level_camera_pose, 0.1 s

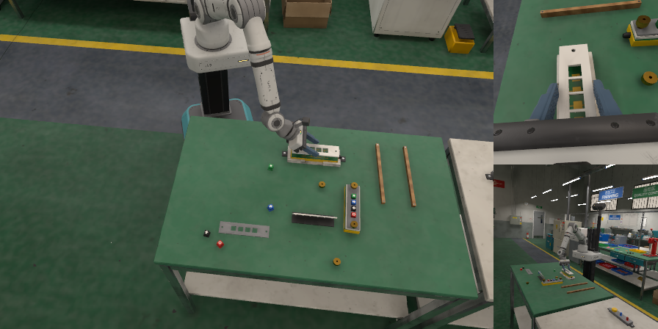R 269 1144 832, 77 63 -9, -11 0 -99, 49. Base. Camera 1206, 0 83 55, 100 0 0
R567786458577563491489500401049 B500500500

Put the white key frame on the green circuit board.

R567788458577563491489500401039
